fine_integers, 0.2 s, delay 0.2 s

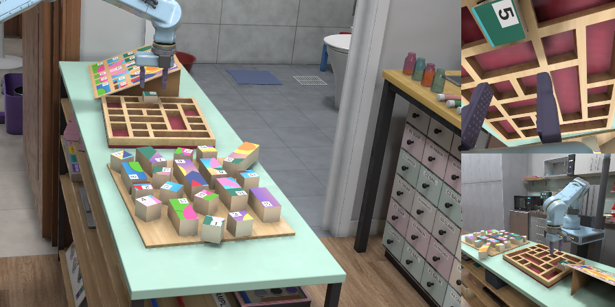R 605 402 94, 0 0 -100, 99 14 0, 48. Base. Camera 678 -1659 763, 6 92 -39, 99 -3 10
60514,40245,9425,20611,23683,7,4842,0,0,0

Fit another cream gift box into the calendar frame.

63552,28689,9515,21988,22393,-43,4842,-4,8,2
